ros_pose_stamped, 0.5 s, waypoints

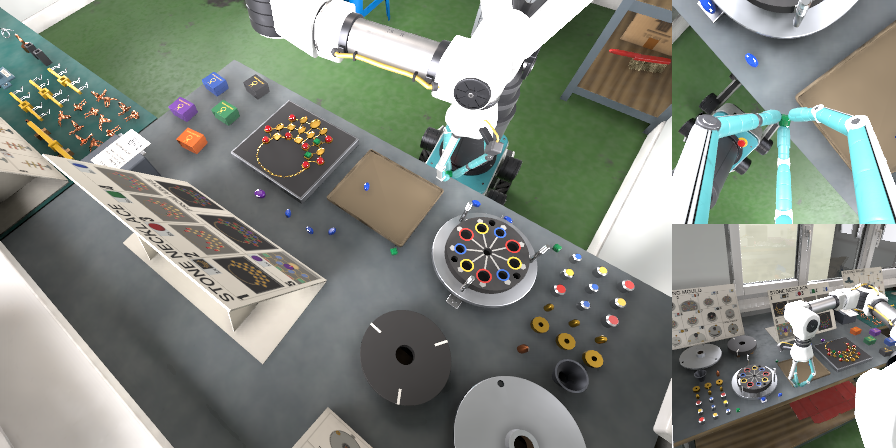R 414 11 45, 0 0 -100, 24 -97 0, 11, tips 0 -10 200, 12 6 200, -11 6 200. Base. Camera 898 60 668, -37 -29 -88, -51 86 -7
pose: {position: {x: 0.4143, y: 0.0107, z: 0.0455}, orientation: {x: -0.993, y: -0.121, z: -0.001, w: 0.000}}
gripper: {position: 0.0111}
thumb: {thumb_x: 0.0000, thumb_y: -0.0105, thumb_z: 0.1996}
index: {index_x: 0.0115, index_y: 0.0063, index_z: 0.1997}
middle: {middle_x: -0.0107, middle_y: 0.0059, middle_z: 0.1998}
base: {forward: 0.0000, left: 0.0000, turn_left: 0.000}

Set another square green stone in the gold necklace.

pose: {position: {x: 0.4522, y: -0.2028, z: 0.0717}, orientation: {x: -0.997, y: 0.078, z: 0.001, w: 0.000}}
gripper: {position: 0.0000}
thumb: {thumb_x: 0.0000, thumb_y: -0.0065, thumb_z: 0.1985}
index: {index_x: 0.0065, index_y: 0.0033, index_z: 0.1977}
middle: {middle_x: -0.0050, middle_y: 0.0031, middle_z: 0.1979}
base: {forward: -0.0001, left: -0.0002, turn_left: 0.001}
